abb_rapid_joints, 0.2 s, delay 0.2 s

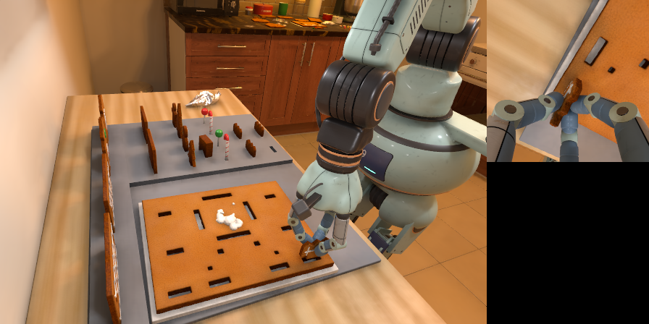R joints -28 37 106 3 29 116, 430 251 72, 2 9 -100, -3 -100 -9, 6, tips 0 -14 147, 8 6 144, -7 6 145. Torso joints 311. Base. Camera 706 514 447, -36 -75 -55, -92 37 10
MoveAbsJ [-27.7,37.1,106.0,3.0,29.2,116.5], vmax, fine, tool0;
g_MoveTo 6.1;
Set_thumb [0.0,-13.5,146.8];
Set_index [7.7,6.4,144.4];
Set_middle [-7.2,6.2,144.6];
Set_torso [310.8];
Set_base [0.0,0.0,0.0];

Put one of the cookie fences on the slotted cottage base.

MoveAbsJ [-27.6,37.5,106.6,3.1,28.1,116.7], vmax, fine, tool0;
g_MoveTo 0.0;
Set_thumb [0.0,-4.3,142.7];
Set_index [3.0,1.6,141.1];
Set_middle [-2.0,0.7,141.3];
